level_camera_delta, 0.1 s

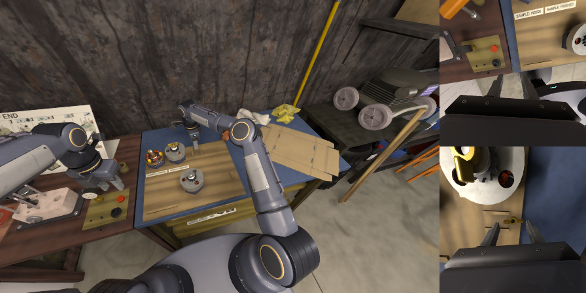R -141 611 576, 0 100 -1, -40 1 92, 58. L -353 461 239, 0 100 0, 100 0 1, 40. Base. Camera 666, 0 74 67, 100 0 0

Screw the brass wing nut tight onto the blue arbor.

R499501501501500500500 L500500500 B500500500
